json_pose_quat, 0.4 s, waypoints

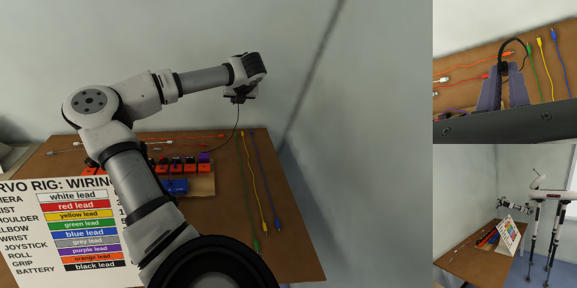R 830 -100 1125, 63 6 -78, -2 -100 -9, 11. Base. Camera 250 -3 1477, 69 -3 -72, -4 -100 0
{"arm": {"position": [0.830, -0.100, 1.125], "rotation": [0.038, -0.942, 0.022, -0.332], "gripper": 0.011}, "base": [0.000, 0.000, 0.000]}

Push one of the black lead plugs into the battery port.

{"arm": {"position": [0.778, -0.057, 1.070], "rotation": [0.113, -0.916, -0.188, -0.335], "gripper": 0.000}}
